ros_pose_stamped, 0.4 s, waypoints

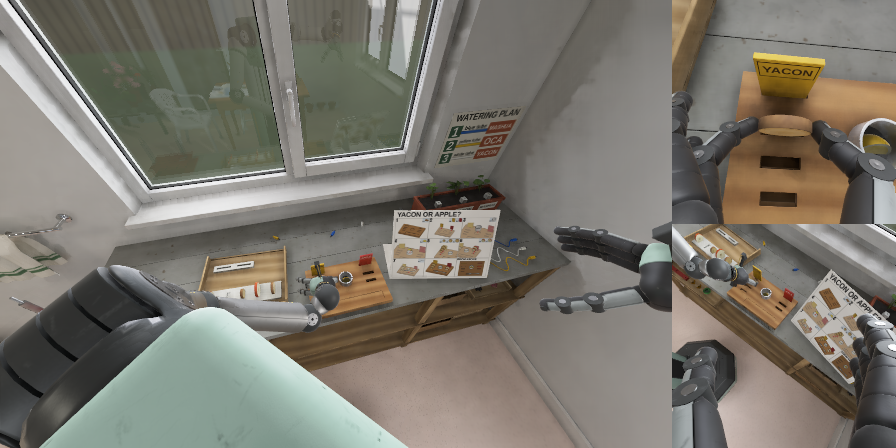R 514 -186 1295, 21 72 -66, 98 -10 19, 126, tips 0 -75 145, 23 74 147, 0 74 147, -23 74 147. L 484 337 827, 49 48 -73, 71 -71 1, 47, tips 0 34 145, 23 -86 140, 0 -30 146, -23 -87 140. Base. Head 31 46. Camera 123 41 1636, 59 36 -72, 52 -85 0
right_pose: {position: {x: 0.5139, y: -0.1860, z: 1.2950}, orientation: {x: -0.650, y: -0.639, z: -0.358, w: 0.203}}
right_gripper: {position: 0.1261}
right_thumb: {thumb_x: 0.0000, thumb_y: -0.0753, thumb_z: 0.1451}
right_index: {index_x: 0.0230, index_y: 0.0736, index_z: 0.1467}
right_middle: {middle_x: 0.0000, middle_y: 0.0736, middle_z: 0.1467}
right_ring: {ring_x: -0.0230, ring_y: 0.0736, ring_z: 0.1467}
left_pose: {position: {x: 0.4837, y: 0.3370, z: 0.8272}, orientation: {x: -0.859, y: -0.358, z: -0.340, w: 0.137}}
left_gripper: {position: 0.0466}
left_thumb: {thumb_x: 0.0000, thumb_y: 0.0339, thumb_z: 0.1446}
left_index: {index_x: 0.0230, index_y: -0.0864, index_z: 0.1404}
left_middle: {middle_x: 0.0000, middle_y: -0.0304, middle_z: 0.1463}
left_ring: {ring_x: -0.0230, ring_y: -0.0868, ring_z: 0.1403}
base: {forward: 0.0000, left: 0.0000, turn_left: 0.000}
head: {pan: 0.548, tilt: 0.804}

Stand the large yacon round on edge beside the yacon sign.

right_pose: {position: {x: 0.5139, y: -0.1859, z: 1.2950}, orientation: {x: -0.650, y: -0.639, z: -0.358, w: 0.202}}
left_pose: {position: {x: 0.4845, y: 0.3367, z: 0.8194}, orientation: {x: -0.859, y: -0.358, z: -0.340, w: 0.137}}
left_gripper: {position: 0.0320}
left_thumb: {thumb_x: 0.0000, thumb_y: 0.0297, thumb_z: 0.1439}
left_index: {index_x: 0.0230, index_y: -0.0870, index_z: 0.1401}
left_middle: {middle_x: 0.0000, middle_y: -0.0243, middle_z: 0.1453}
left_ring: {ring_x: -0.0230, ring_y: -0.0865, ring_z: 0.1405}
base: {forward: 0.0000, left: 0.0001, turn_left: 0.000}
